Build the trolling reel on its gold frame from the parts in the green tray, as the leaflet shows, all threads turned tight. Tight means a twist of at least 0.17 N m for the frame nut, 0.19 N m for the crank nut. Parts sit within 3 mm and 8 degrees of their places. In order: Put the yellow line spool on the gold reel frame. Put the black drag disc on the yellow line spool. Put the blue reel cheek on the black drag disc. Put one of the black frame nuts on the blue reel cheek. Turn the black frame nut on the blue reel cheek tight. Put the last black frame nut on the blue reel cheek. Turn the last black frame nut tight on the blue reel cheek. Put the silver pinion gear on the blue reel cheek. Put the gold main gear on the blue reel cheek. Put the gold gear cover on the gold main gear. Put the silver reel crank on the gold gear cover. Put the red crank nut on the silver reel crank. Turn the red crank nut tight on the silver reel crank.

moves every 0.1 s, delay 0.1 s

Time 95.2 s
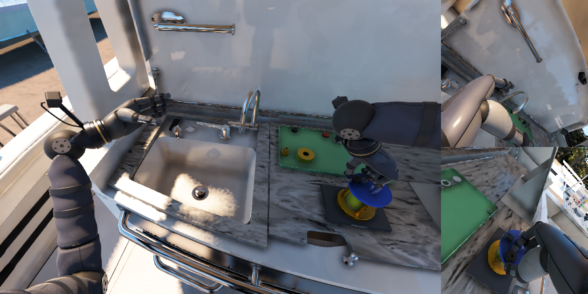C546 R593607320500600500600500500014t515527625i515566625m507544562r490543556l478542551e624535272 L468573348600493501500492400096t515512623i521394624m504394625r487393622l472396602e430631265

R500498499500449500500m500499506r500499504l500499503
R500499500500449500500m500500506r500499503
R500500501500449501500m499500505r500500502l501498503e527523448
R500500501501450501500m499500502r500500502l501498503
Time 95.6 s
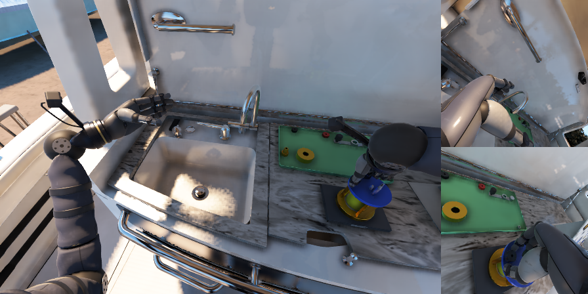C546 R593607320500600499571501570015t515525625i516568625m507544569r490542560l478541554e634537256 L468573348600493501500492400096t515512623i521394624m504394625r487393622l472396602e430631265

R501500500501451500500m500500502l501499503
R500499500501454500500m500500502r500500502l500500502
R500499500501458501500r500500502l500500502
R500500501500460501500m500500502r500500502l500500502
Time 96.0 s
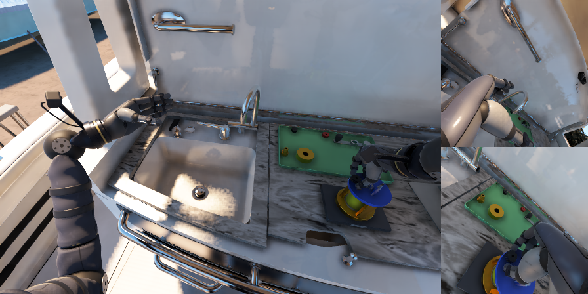C546 R592607320501600499498501600015t515525625i516568625m506543572r490542563l479539557e642548232 L468573349600493501500492400096t515512623i521394624m504394625r487393622l472396602e430631265

R500500501500462501500m500500502r500500502
R501500501500464502500m500500502l500500501
R501500500500464501500r500499501
R500500500500463501500r500499501
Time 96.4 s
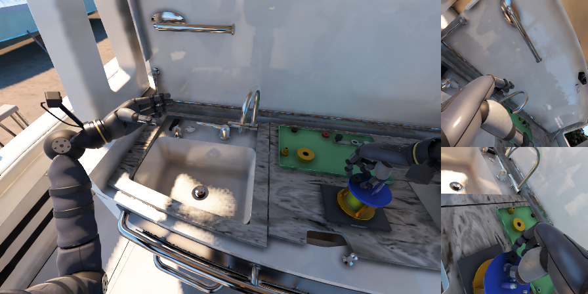C546 R592607320500600500445501583015t515525625i516568625m506543574r490541565l478539559e642550231 L468573348600493501501492400096t515512623i521394624m504394625r487393622l472396602e430631265

R499499501500462501500t500502500r500499501
R499500501500465500500t500506500i500495500r500499501e498504520
R500502500500472500500
R500503499500482500500t500506500i500495500
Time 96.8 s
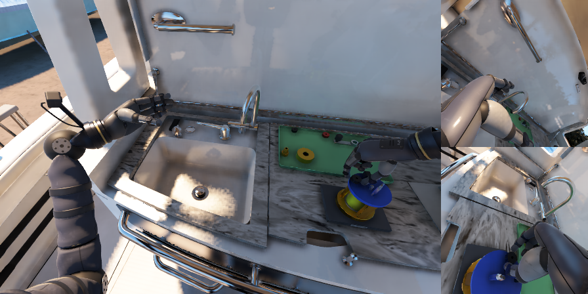C546 R592607320500600500413500549011t515528625i516565626m506543574r490540566l478539559e641550236 L468573348600493501501492400096t515512623i521394624m504394625r487393622l472396602e430631265

Rt500500499i500495500
R500501500500498500500t500505499i500496499
Rt500511497i501492497m500500498r500500498l501501499
Rt501516495i502487495m500500497r500500497l501501497
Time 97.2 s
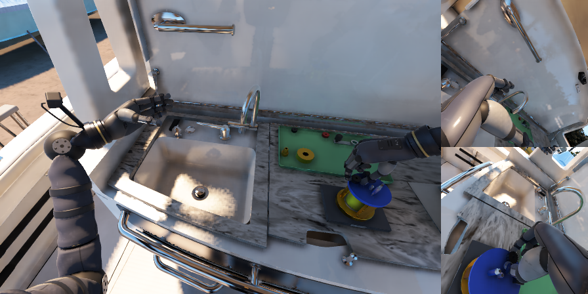C546 R592608320500600500408500539008t515530625i515562625m506543574r490540566l479539559e641551240 L468574349600493501501492400096t515512623i521394624m504394625r487393622l472396602e430631265

R500500500t501516495m500500497r500500497
R500500500500506500500t501516495i502487496m500500497r500500497l500500498
R500500501500515500500t501515496m500500497r500500497l500500498
R500500500500526500500t500511497i501491497m500500497r500500497l500500498
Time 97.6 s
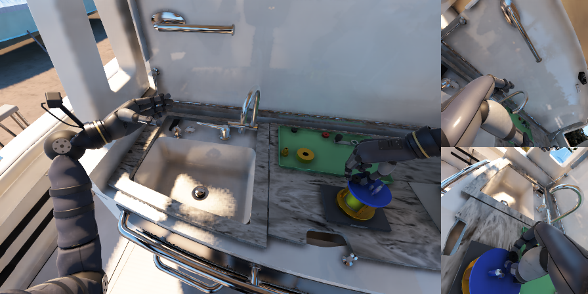C546 R592608320500600499413500549007t515531624i516562625m507543570r490540562l479540556e641551238 L468573348600493501501492400096t515512623i521394624m504394625r487393622l472396602e430631265

R500500500500534500500t500507499i500495499m500500497r500500497l500501498
R501500500501538500500t500507498m500500497l500501498
R501500501501539500500t501507498m500500497r500501498l500501498
R501501501500538500500i501492498m500501498
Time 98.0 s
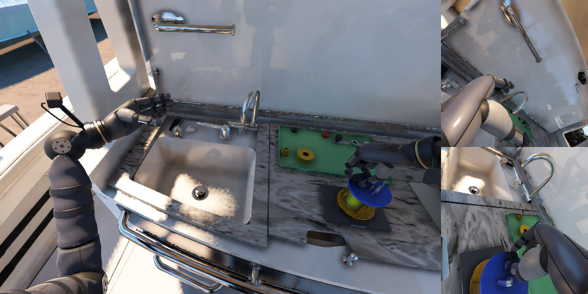C546 R592608320500600500445500584008t515531624i515563626m507544566r490540559l478541553e642552231 L468573349600493501500492400096t515512623i521394624m504394625r487393622l472396602e430631265

R501501501500538500500t501509498i501491497m500501498r500501499e499496501
R501500500500540500500t502510498i502489497r499501499l500501499
R501500500500542500500t501509498i501491497m500501498
R501501500500545499500t501510497i502489497r500501499
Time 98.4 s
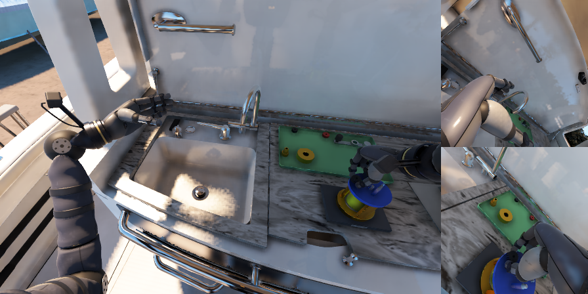C546 R592608320500600500510500600008t515531624i516563626m507545564r490541557l478542552e642550233 L468573348600493501501492400096t515512623i521394624m504394625r487393622l472396602e430631265

R501501500500547499500r500501499l500500499
R501501500500548500500t500509497i501490497
R502501499499549500500r500501499
R502501498499549500500t500506498i500493498e480489548
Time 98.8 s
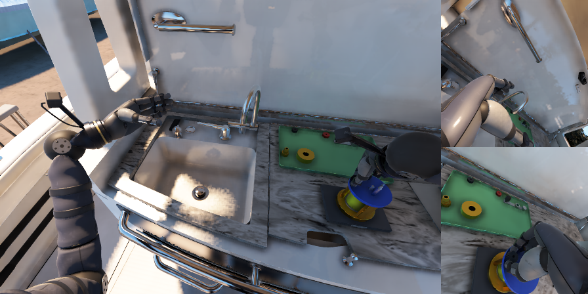C546 R593608320499600500573500568008t515531624i516562625m507545563r490542556l478542551e637547252 L468573348600493501501492400096t515512623i521394624m504394625r487393622l472396602e430631265

R501500498499549499500m500499501l501500501
R500501498499548499500t501508498i501493498r500500501e475488541
R500501498499546500500i501494499l501499501e475478533
R500500497499541500500i501493498m500500501e477477525
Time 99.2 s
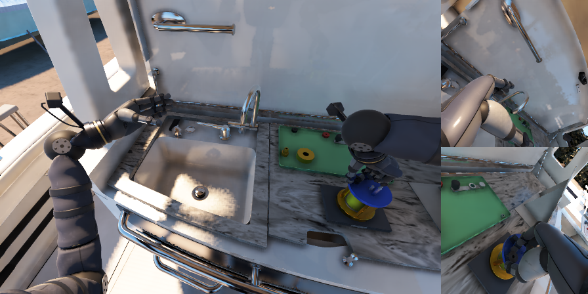C546 R593608320500600500600500502008t516530624i516562625m507544564r490543557l479542552e627541270 L468573348600493501501492400096t515512623i521394624m504394625r487393622l472396602e430631265

R500500498499533500500t500506499i500495499e483484517
R500500498500521500500t500501500i500499500m500500499l500501500
Rt500499500i500501500m500500499
R500500498500493501500t499498500i500502500e501496497
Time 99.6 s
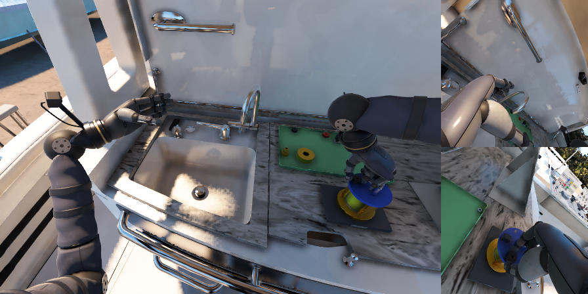C546 R593607320501600500595499469010t516529625i516563626m507544563r490543557l478542552e622537275 L468573348600493501501492400096t515512623i521394624m504394625r487393622l472396602e430631265

R500499499499479501500t499498500i500503500
R501499500500464500500
R501499501500453500500t500498500m500499503r500500502l500499502
R500498500500449501500m500500506r500498504l500498503e523500464
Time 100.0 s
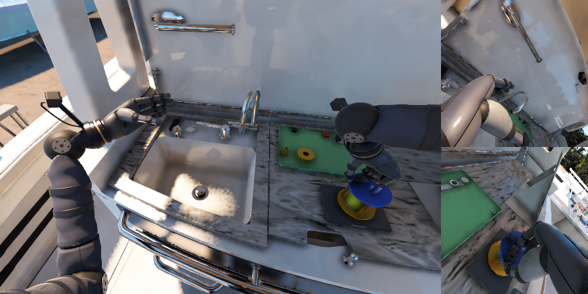C546 R593607320500600500600500509013t516527625i516566626m507544563r490543557l478542552e625535270 L468573348600493501500492400096t515512623i521394624m504394625r487393622l472396602e430631265

R500498500501448501500i499501500m500500506r500499504l500499503
R500499500501448501500i499501500m500500503r500500503l501498504
R500500500500449500500m499500502r500500503l501499504
R500500500500450500500m499500502l501499503
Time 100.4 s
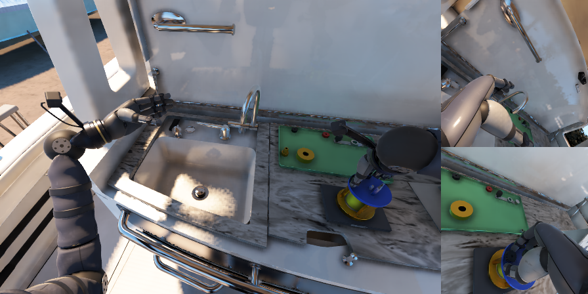C546 R593607320500600499556501583015t515526625i515567626m507544569r490542562l479539557e638541247 L468573349600493501500492400096t515512623i521394624m504394625r487393622l472396602e430631265

R500500500501452501500r500500502l500500502
R500499501501456501500m500500502r500500502
R500499501501460501500m500500502l500500501
R500500501500462501500m500500502r500499501
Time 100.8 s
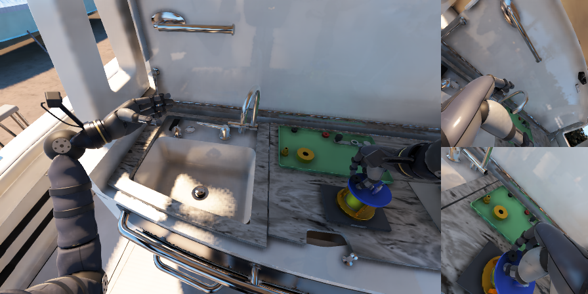C546 R592607320501600499490501600015t515526625i515567626m506544572r490541565l479539559e642548232 L468573349600493501500492400096t515512623i521394624m504394625r487393622l472396602e430631265

R501500501500463501500m500500502r500499501
R501499501500464501500m500500502
R500499501500463501500
R500500501500461501500e499504515
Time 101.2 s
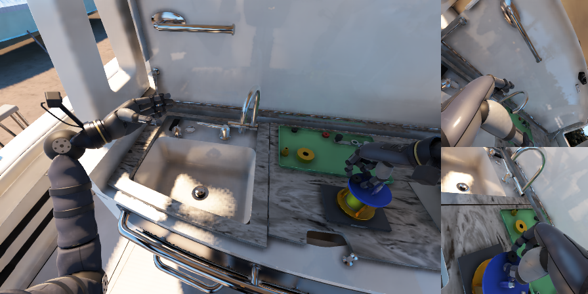C546 R592607320501600499445501583015t515526625i515567626m506543574r490540566l479539559e642549230 L468573348600493501501492400096t515512623i521394624m504394625r487393622l472396602e430631265

R500500500500461501500t499505500i500495500
R499502500500467501500t499506500i500494500
R499502500501475500500i501494500
R500502499501486500500t500501500i500496500
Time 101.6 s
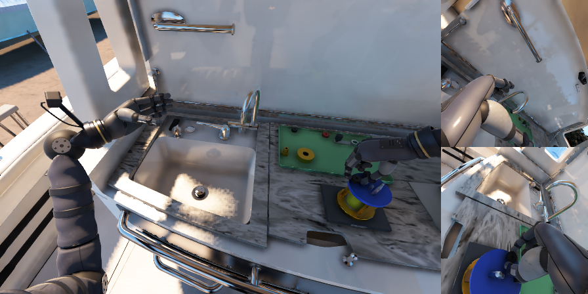C546 R592607320500600500410500544009t515529625i515564626m506543574r490540566l479539559e641550238 L468573348600493501501492400096t515512623i521394624m504394625r487393622l472396602e430631265

R500501500t501506498i501494498m500500499
R500501500t501512496i502489496m500500497r500500497l500500498
Rt501514496i502487496l501500497
Rt500509498i501493498m500500497r500500497
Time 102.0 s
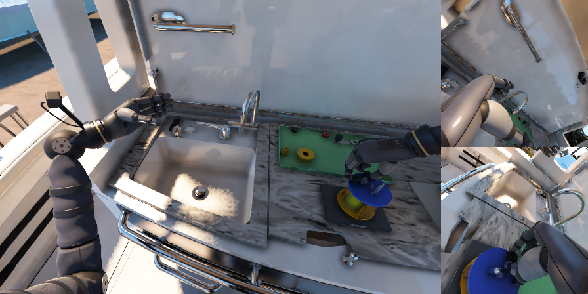C546 R592607320500600500407500536008t516530624i516562625m506544572r490540564l479539558e641550240 L468573348600493501501492400096t515512623i521394624m504394625r487393622l472396602e430631265

Rt499507498i500494498m500500497r500500497l501501497
Rm500500497
Rt500507498m500500497r500500497l500500498
R500500501500505500500m500500497l500500498
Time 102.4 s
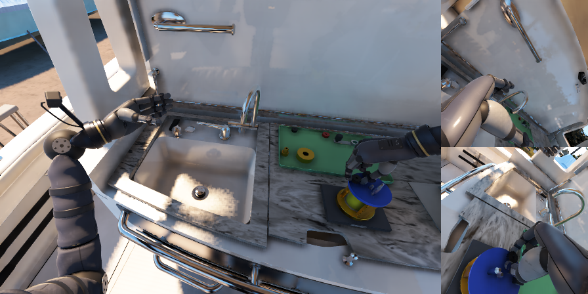C546 R592607320500600500407500537008t515530624i515562625m506544568r490540561l479540555e641550240 L468573349600493501501492400096t515512623i521394624m504394625r487393622l472396602e430631265

R500500501500514500500
R500500500500524500500m500501498r499501499l500501499
R500501499500533500500
R501501499500538500500
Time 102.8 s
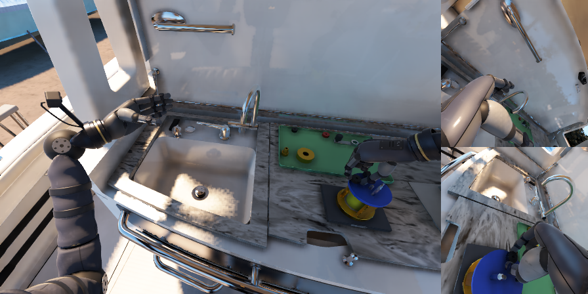C546 R592608320500600500420500560008t514530624i515562625m506544566r490541559l479540553e641550236 L468573348600493501500492400096t515512623i521394624m504394625r487393622l472396602e430631265

R501500500500538500500t503508498i501492498m500500499r500501499l500501499
R500500500500538500500t503509498i501490497m500500498r500501498
R500500500500539500500t503511498i502488497l500501498
R501500500500539500500t503512497i502487496r500501498
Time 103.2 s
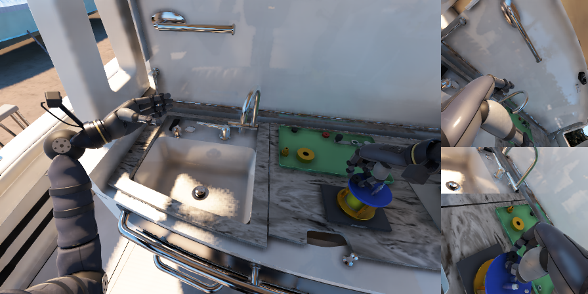C546 R592608320500600499467501594008t514531624i515563625m506545564r490542558l478542552e642552230 L468573348600493501500492400096t515512623i521394624m504394625r487393622l472396602e430631265

R501501499500540500500t503513496i502485495m500500499
R500501499500544500500r500501499
R501501500500548499500t502513496e492488540
R501501500499549499500
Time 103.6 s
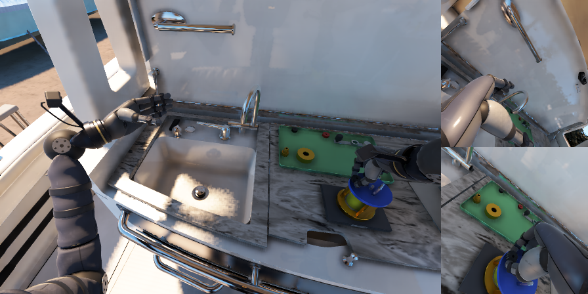C546 R593608320500600500539500592007t515531624i515562625m507545563r490543556l478542551e641549240 L468573348600493501501492400096t515512623i521394624m504394625r487393622l472396602e430631265

R500501499499550500500
R500501499500550500500e480492550
R500501499499549499500
R500501499499549500500e475491543
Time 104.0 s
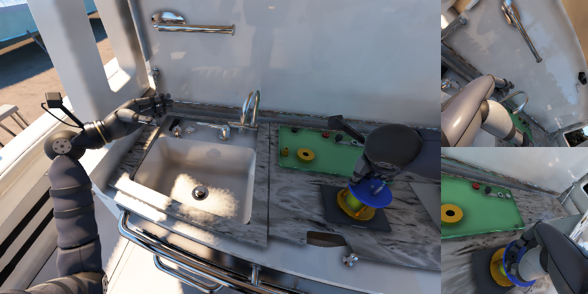C546 R593608320500600501592500540008t515531624i515562625m507545563r490543556l478542551e633546261 L468573348600493501501492400096t515512623i521394624m504394625r487393622l472396602e430631265

R500501499499549500500e474478536
R500501498499544500500e476476528
R500500499499537500500t502512497i502489497e481483520
R500500499499525500500t501504499i501496499
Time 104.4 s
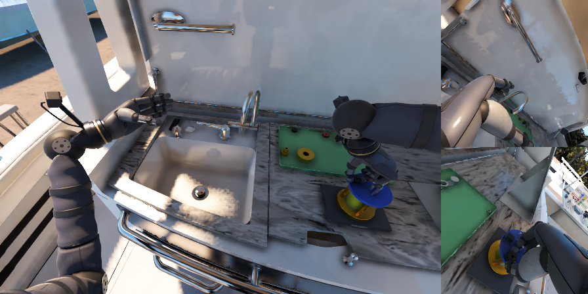C546 R593608320500600500597500475008t515531624i515562625m507545563r490543556l478542551e623538274 L468574348600493501501492400096t515512623i521394624m504394625r487393622l472396602e430631265

R500500499500512500500t500499500i500501500e494495505
R500500499500497500500t500498500i500502500
R500499499500484500500t500497500i499504500
R501499500500468501500
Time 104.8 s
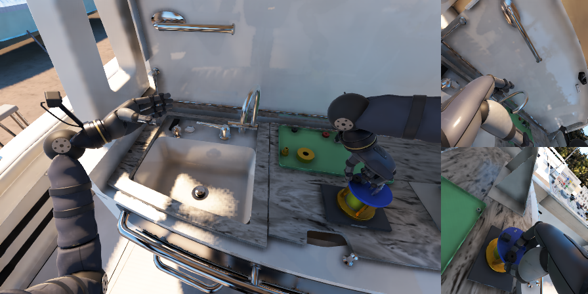C546 R593607320500600500597500476012t515528624i516564625m507545563r490543556l478542551e623536274 L468573348600493501501492400096t515512623i521394624m504394625r487393622l472396602e430631265

R501499500500455501500
R500498500500450500500i500501500m500501503r500498503l500500502e522499468
R500498500500449500500i500501500m500500505r500498506l501498505
R500499500500449500500m500499504l500499503e526509454
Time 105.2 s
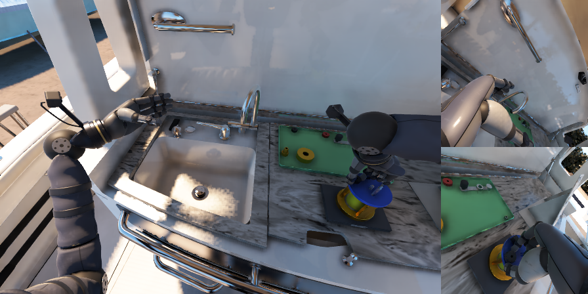C546 R593607320500600499588500547014t515527624i515567625m507545566r490541559l478541553e631537261 L468573348600493501500492400096t515512623i521394624m504394625r487393622l472396602e430631265

R499500500501449501500i500501500m500499506l501498504
R500500500501449501500m500499505r500500502l500499504
R501499500500449501500m500500505r500500502
R500499500501453501500m500500503r500500502
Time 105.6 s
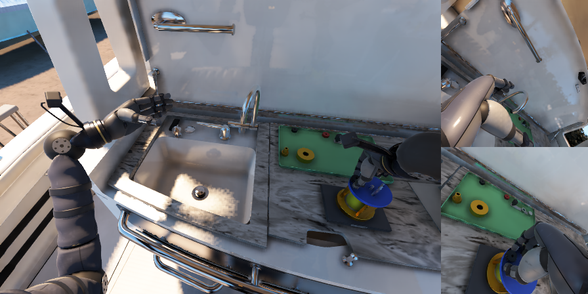C546 R592607320500600499538501592014t515526624i515568625m507544571r490541563l478539558e639542244 L468573348600493501500492400096t515512623i521394624m504394625r487393622l472396602e430631265

R500499501501458501500r500500502l501500501
R500500501501461501500r500500502
R500500501500462501500
R501499501500463501500
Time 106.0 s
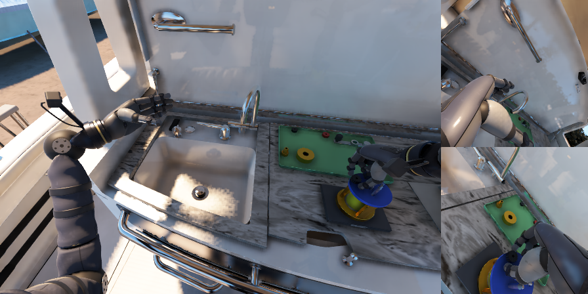C546 R592607320501600499468501595014t515526624i515568625m507544573r490541565l479539559e642549230 L468573348600493501501492400096t515512623i521394624m504394625r487393622l472396602e430631265

R500499501501463501500
R500500501501463501500
R500500501500462500500t500503500i500498500m500500501e499504517
R499501500500466500500t500505500i500496500
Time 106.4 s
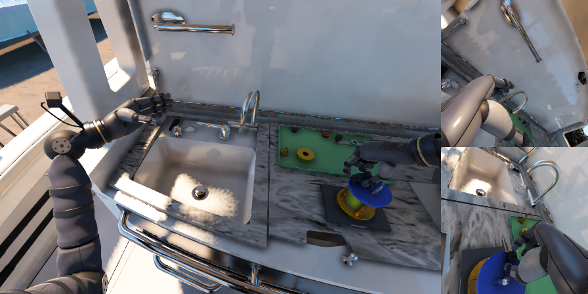C546 R592607320500600500422500562014t515527624i515568625m507544574r490541565l479539559e642550235 L468573348600493501501492400096t515512623i521394624m504394625r487393622l472396602e430631265

R499503500500474501500t500505500i500496500
R500502500500484500500t500502500i500496500
Rt500499500i500496500
R500501500500499500500i500496500
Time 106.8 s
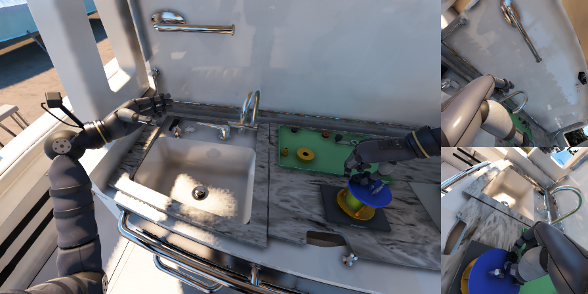C546 R592608320500600500408500540010t515529625i515563625m507543574r490541565l479539559e641550240 L468573349600493501501492400096t515512623i521394624m504394625r487393622l472396602e430631265

Rt500504499i500498499
R501501500500501500500t501511498i501494498m500500498r500500499l500500499
R501501500500508500500t501516495i502489496m500500497r500500497l500500497
R500501500500518500500t501516495i502487496m500500497
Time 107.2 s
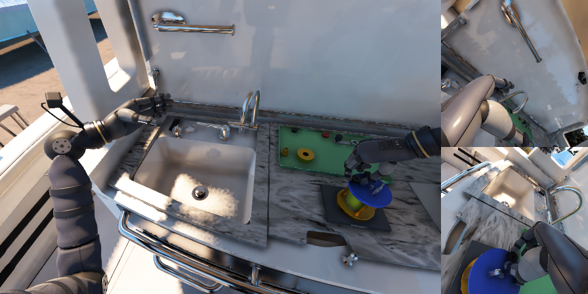C546 R592608320500600500410500544008t515531624i516562625m507544573r490541564l479539558e641550239 L468573348600493501501492400096t515512623i521394624m504394625r487393622l472396602e430631265

R500501500500528500500m500500497r500500497
R500501500500535500500t502514496m500500497r500500497l501501498
R500501500500537500500i502486496m500500497l501501498
R500501500500537500500t503514496m500500497r500500497l501501498
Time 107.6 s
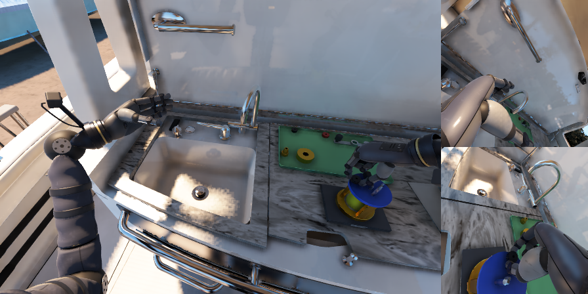C546 R593608320500600499436500577007t514531624i515562625m507544569r490540561l479540555e642551233 L468573349600493501500492400096t515512623i521394624m504394625r487393622l472396602e430631265

R501501500500537499500m500500497l500500498
R501501500500538499500m500500497r500501497l500500498
R500501500500540500500
R501501500500542500500m500500497l500501498
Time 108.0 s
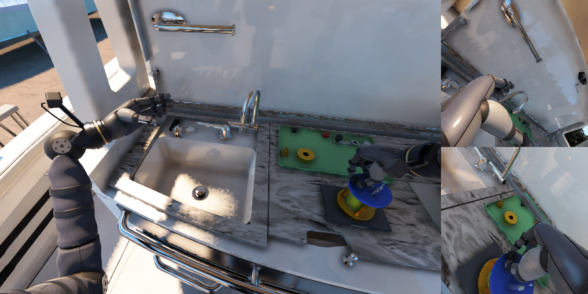C546 R593608320500600499488501599007t515532624i515563625m507544566r490541558l479540553e642552230 L468573348600493501500492400096t515512623i521394624m504394625r487393622l472396602e430631265

R501501500500545500500
R501501499500549499500m500501498r499501499
R501501499499552499500e485488552
R501501499499553500500e479484555
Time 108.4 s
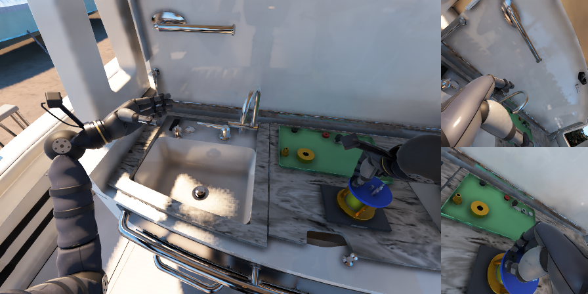C546 R593607320499600500564500577007t515531624i516562625m507545563r490542557l478541551e639548248 L468573348600493501501492400096t515512623i521394624m504394625r487393622l472396602e430631265

R501501499499552499500
R501501499499552499500e476492547
R500501498499548500500e474482539
R500501497499543500500e475476530
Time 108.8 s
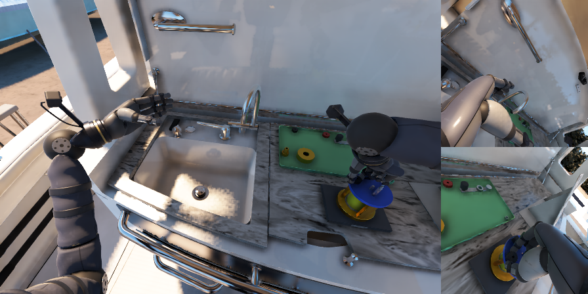C546 R593608320500600501599500511008t515531624i516562625m507545563r490542556l478541551e628542268 L468574348600493501501492400096t515512623i521394624m504394625r487393622l472396602e430631265

R500501498499537500500e480480521
R500501499499530500500e485488515
R500501499499521500500e491493509
R500501501500514501500e492490506
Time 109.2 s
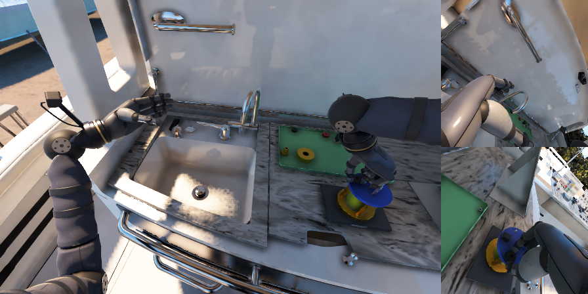C546 R593608320501600500594499466007t513531624i516561625m507545563r490542556l478541551e622536275 L468573348600493501501492400096t515512623i521394624m504394625r487393622l472396602e430631265

R501500501500508501500t505514496i502488496r500501499
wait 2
Rt507514496
Rt506512497i501490497
R500501501501497500500t502505499i500496499
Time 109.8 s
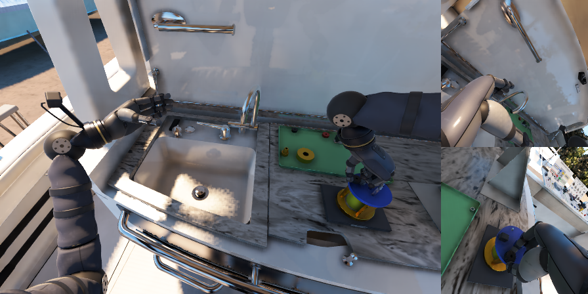C546 R593608320500600499591500459007t513531624i516561625m507545563r490543556l478541551e620534276 L468573349600493501501492400096t515512623i521394624m504394625r487393622l472396602e430631265

R500501501501494500500t500499500i500501500
R501500501500489500500t500498500i500502500
R501500501500482501500t500497500i500503500
R500499501500469501500t500496500i500504500e509494486
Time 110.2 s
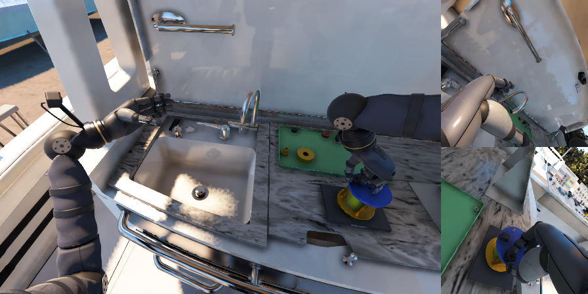C546 R593608320500600500596500472010t512529624i516563625m507545563r490543556l478541551e622534274 L468573348600493501501492400096t515512623i521394624m504394625r487393622l472396602e430631265

R500499500500456500500t500497500
R500499500500450500500t501498500m500500502r500499501l500499501
R500498500500448501500t502500500i500501500m500499506r500499502l501498503
R501499500500448500500t502500500r500498506l500498505e530517452
